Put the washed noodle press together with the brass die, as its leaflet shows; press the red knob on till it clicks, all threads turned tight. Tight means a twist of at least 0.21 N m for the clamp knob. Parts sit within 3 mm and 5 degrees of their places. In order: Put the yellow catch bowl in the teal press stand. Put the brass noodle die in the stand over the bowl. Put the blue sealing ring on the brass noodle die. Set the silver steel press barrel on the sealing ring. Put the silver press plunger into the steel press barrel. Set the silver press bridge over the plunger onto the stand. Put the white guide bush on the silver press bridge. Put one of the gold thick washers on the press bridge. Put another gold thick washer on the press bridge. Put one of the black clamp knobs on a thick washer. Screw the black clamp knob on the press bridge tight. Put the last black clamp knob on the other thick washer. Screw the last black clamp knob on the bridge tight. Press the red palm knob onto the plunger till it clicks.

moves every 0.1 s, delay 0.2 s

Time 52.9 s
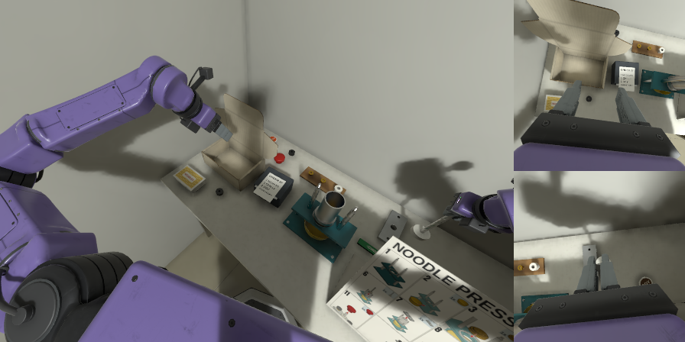C553 R635622306530587539580500439012e632564202 L474596357534586537574500433064e385567294

R452452512501488500500
R451454511501489500500
R449455511501488500500
R447457510500488500500
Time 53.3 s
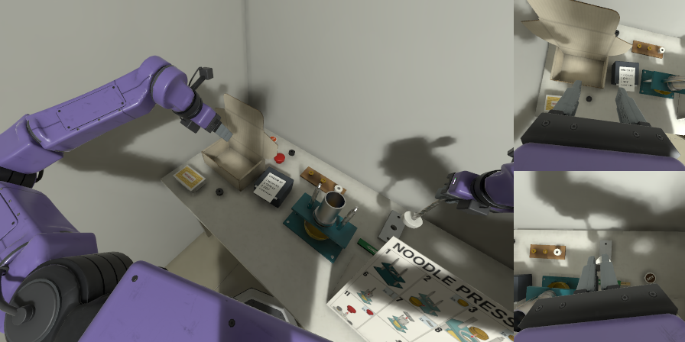C553 R621608309525587542586500449012e631555206 L474596357534587537574500433064e386567294

R446459509500487500500
R443461508500487500500
R442463507501487500500
R440467506501487500500
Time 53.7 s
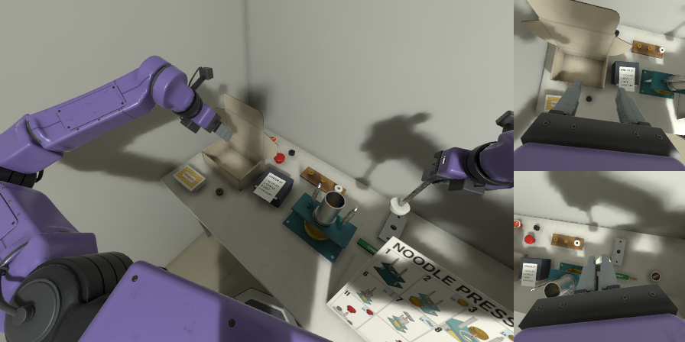C553 R601591313518587546593500464012e627544212 L474596357534587537574500433064e386567294

R438471505501488500500
R436476504500488500500
R436482503500487500500
R443495501500487500500
